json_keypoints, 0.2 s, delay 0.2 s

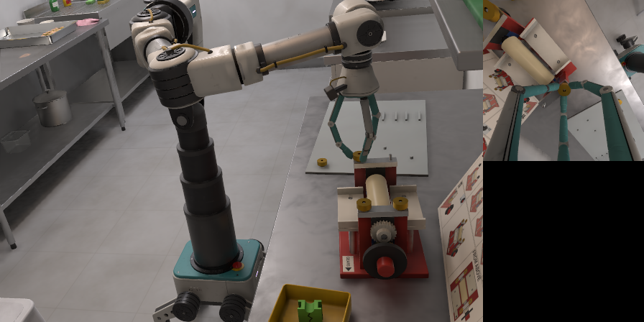R 543 -414 174, 0 0 -100, -38 92 0, 21, tips 0 -16 199, 16 9 199, -14 8 199. Base. Camera 590 -1459 727, -26 85 -46, 97 22 -13
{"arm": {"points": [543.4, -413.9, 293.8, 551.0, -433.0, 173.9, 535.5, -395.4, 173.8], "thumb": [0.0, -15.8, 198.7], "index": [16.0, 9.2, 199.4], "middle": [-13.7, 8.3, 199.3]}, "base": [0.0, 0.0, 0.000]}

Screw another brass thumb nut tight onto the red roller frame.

{"arm": {"points": [541.5, -414.2, 294.2, 533.5, -424.4, 174.3, 549.4, -404.1, 174.2], "thumb": [0.0, -1.8, 194.3], "index": [-7.4, -2.3, 190.4], "middle": [7.6, -3.9, 190.4]}, "base": [0.0, -0.1, 0.000]}
